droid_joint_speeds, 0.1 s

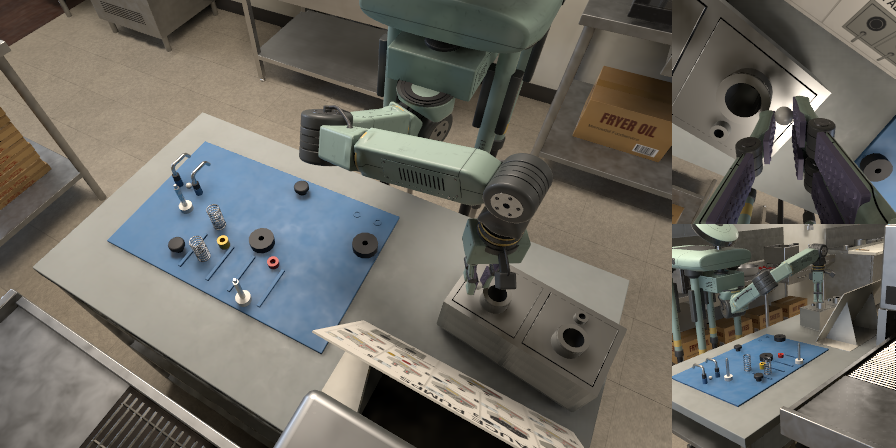R joints 19 118 -71 95 -59 105 55, 595 266 1075, 0 0 -100, 50 -87 0, 14. Torso joints 616. Base. Camera 1031 275 1774, -49 -33 -81, -50 86 -5

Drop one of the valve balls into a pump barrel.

[-0.71, 0.07, -0.25, -0.63, -0.12, 0.08, 0.03, 0.91, 0.006, 0.000, 0.000, 0.00]
